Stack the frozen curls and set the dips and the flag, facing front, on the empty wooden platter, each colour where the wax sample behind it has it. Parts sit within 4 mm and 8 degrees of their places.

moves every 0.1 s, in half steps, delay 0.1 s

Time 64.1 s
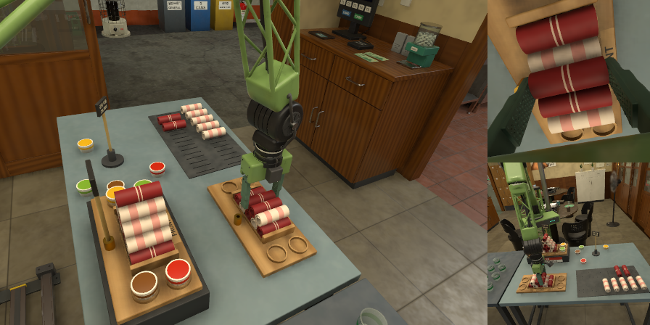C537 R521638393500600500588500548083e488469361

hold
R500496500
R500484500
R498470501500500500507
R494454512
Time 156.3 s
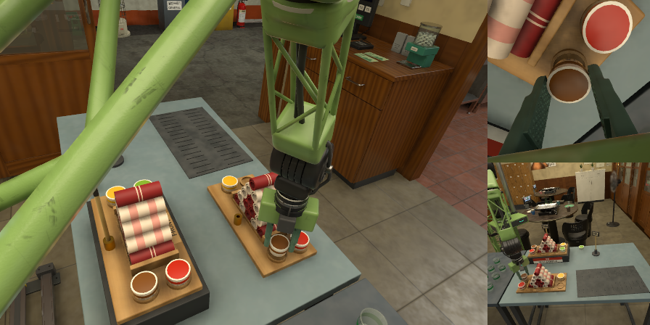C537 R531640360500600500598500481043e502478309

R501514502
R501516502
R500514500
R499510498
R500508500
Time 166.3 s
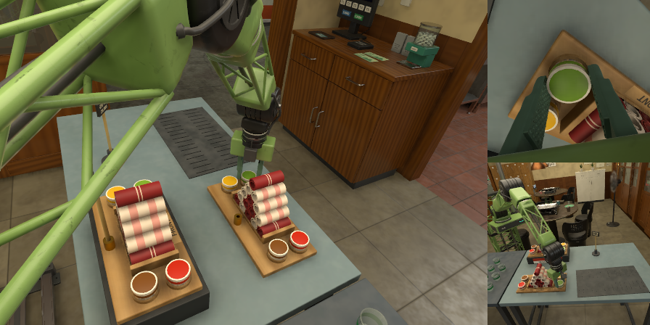C537 R514645421500600500598500481043e484510335

hold
hold
R500498500
R500486500
R497470500500500500485
R481450502
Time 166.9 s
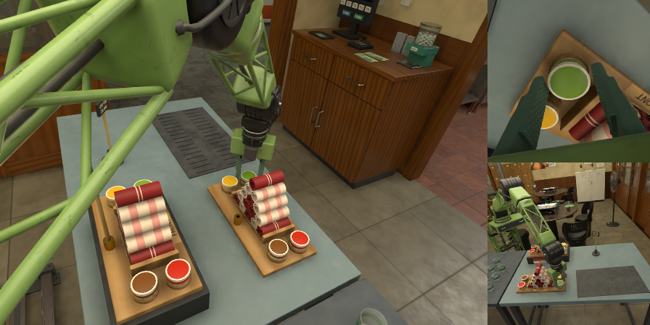C537 R514642421500600500598500481051e484509334

R461436506
R435434512500498500500
R415442512500496500500
R406448514500496500500
R405448516500496500500
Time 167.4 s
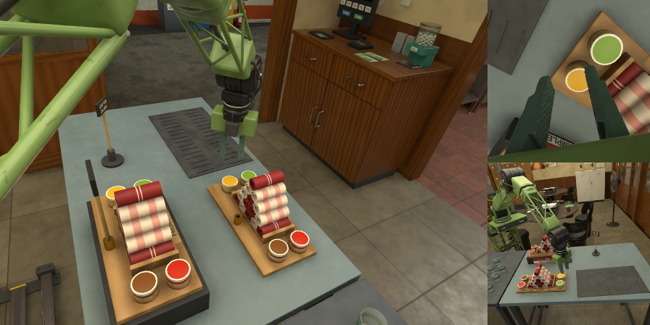C537 R496625424500600500599500484036e471495332

R405452516500494500500
R403456514500492500500
R403454514500492500500
R405456516498492501500
R403460517498490501500
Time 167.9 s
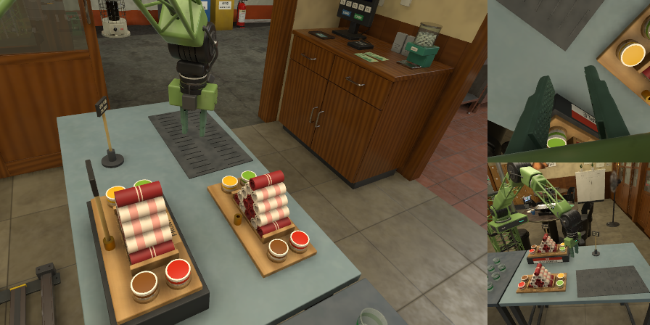C537 R472613427500600500599500489036e457488331

R400462517500490500500
R399462515500490500500
R400464517500492500500
R400468517500492500500
R397468516500492500500
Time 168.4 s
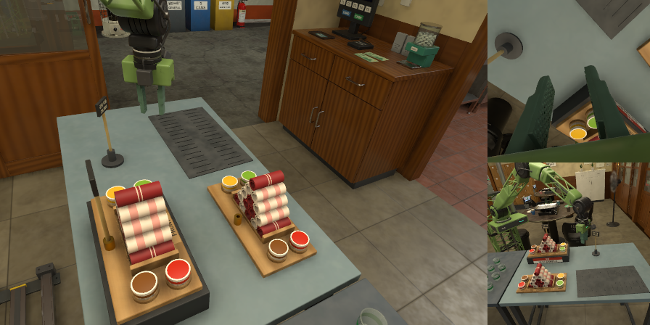C537 R444603432500600500600500498036e440483331

R397470516500494500500
R400472517500494500500
R408480513
R422490512501498502500
R447500507
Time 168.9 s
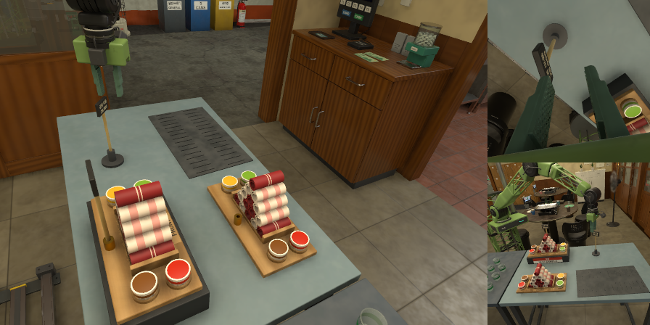C537 R417596436501600500600499503036e424484331

R468504505
R487506503
hold
R500500500
hold
hold
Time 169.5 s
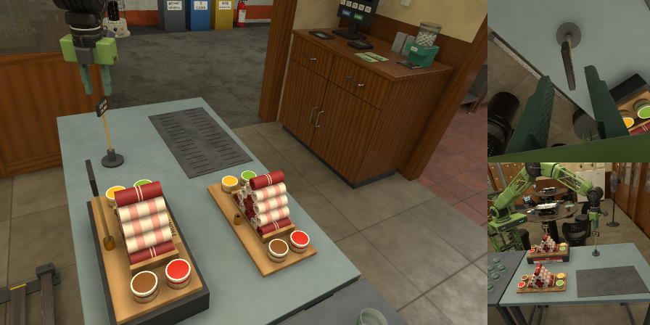C537 R411596437500600500600500504036e419485332

hold
R501502502
hold
hold
hold
R500510497500508500500
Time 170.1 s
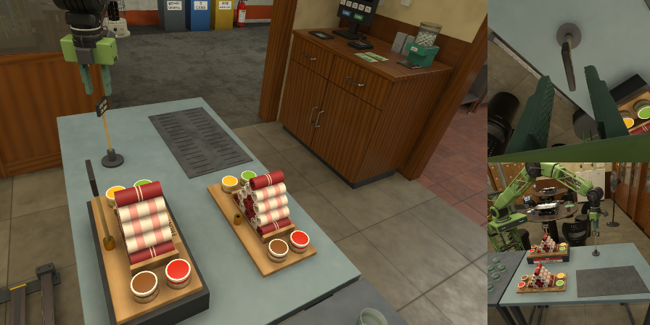C537 R411597437500600500600500504036e419485332

R500520497500516500500
R500520500500514500500
R500516500
R500522500
R500532500
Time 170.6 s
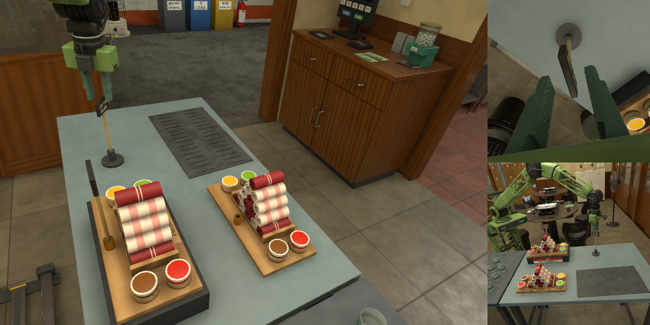C537 R411602437500600500600500495036e419488333

R500536500
R500530500
R500522500
R500514500
hold
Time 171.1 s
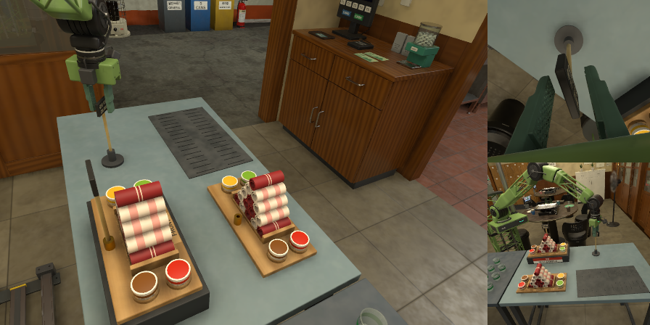C537 R411609437500600500600500495036e419491335

R500500500
R500500500500500500472
hold
hold
hold
hold
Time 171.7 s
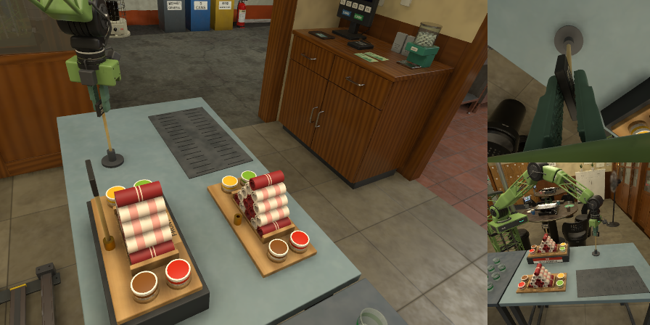C537 R411609437500600500600500495008e419491335

R500500500500500500497
hold
hold
R500494500
R500484500
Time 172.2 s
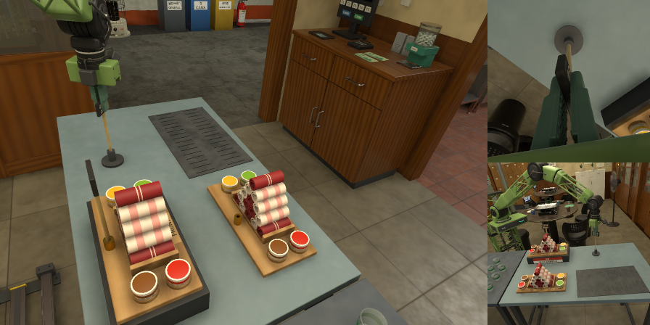C537 R411609437500600500600500495007e419491335

R500472500
R500466500
R502462499
R503454497
R517452492
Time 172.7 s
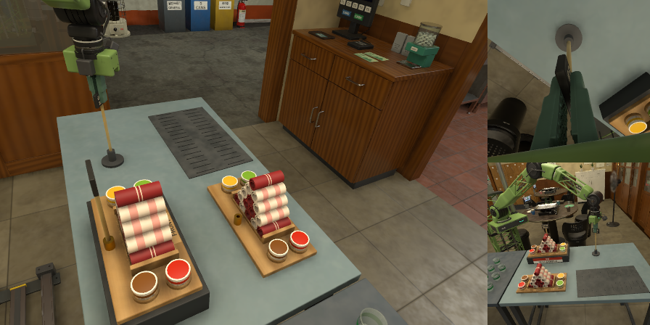C537 R412601437500600500600500495007e419486332

R538456480500498500500
R562468465498496501500
R579478454498492501500
R588488449499490498500
R592490448499486498500
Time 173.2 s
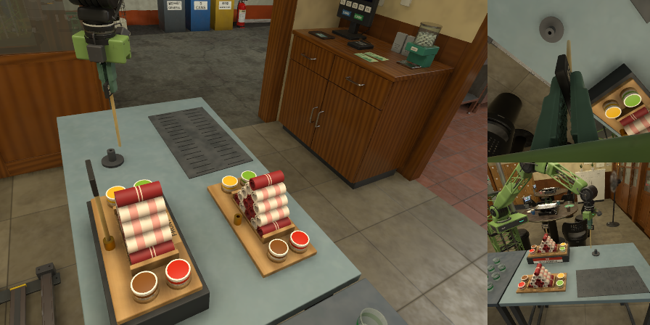C537 R427592428500600500600500500007e430473325

R594492447500484500500
R594494447500482500500
R592496446500480500500
R591500447499478498500
R592502448499478498500
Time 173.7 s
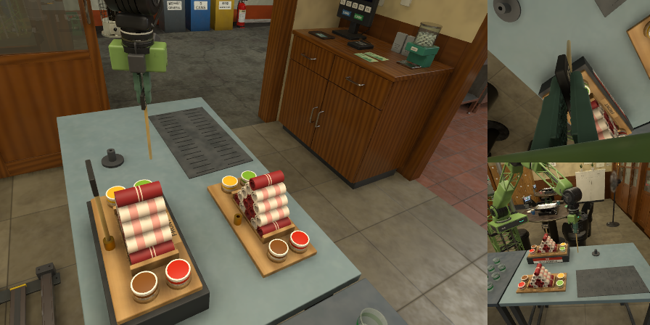C537 R450590415500600501599500514007e442464318

R592504448498478501500
R594506447500478500500
R594506447499478498500
R591508447499480498500
R592514448500482500500
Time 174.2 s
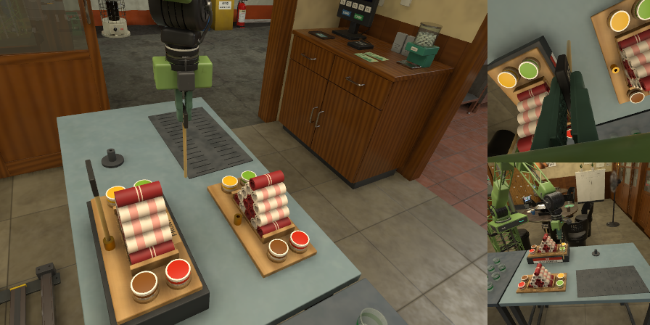C537 R475591400500600500594500535007e457458310

R592514448500484500500
R591514450500488500500
R583520453499492498500
R573524459499494498500
R551524471
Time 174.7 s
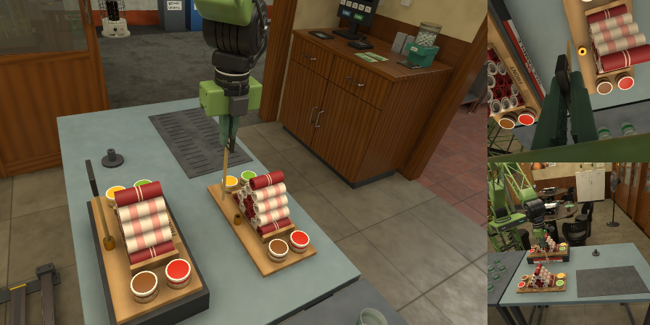C537 R500596386500600500588500547007e472456304

R532522482
R514516491
hold
hold
hold
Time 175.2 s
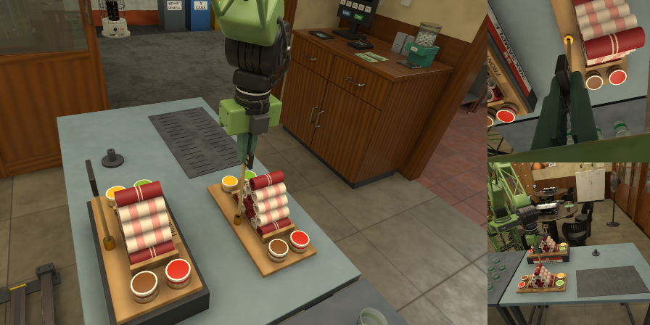C537 R508601382500600500587500549007e478457304

R500502500
R500506500501500502500
R500508500
R500510500
R500510500
R500510500
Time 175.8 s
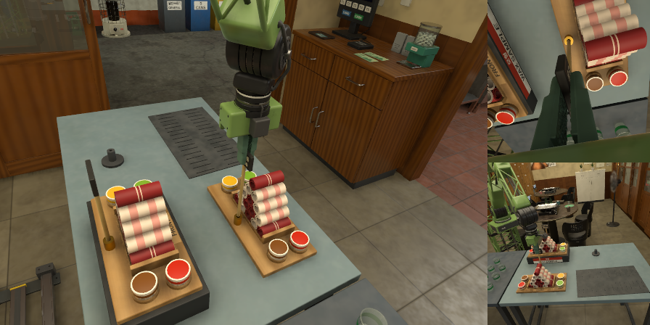C537 R508602382500600500587500549007e478458304

R499510498
R499510498
R499510498
R496512498502500499500
R496512498
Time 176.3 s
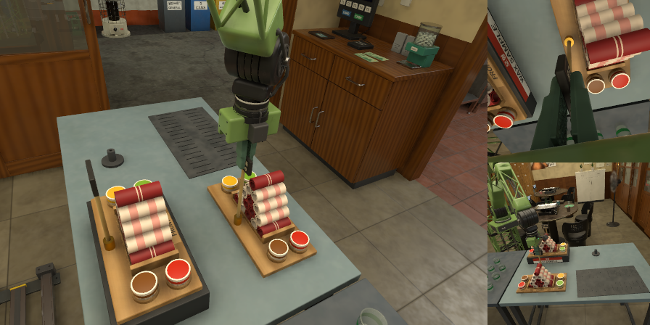C537 R508605382500600501587500549007e478459305

R496510498
R496508498500500500500
hold
hold
hold
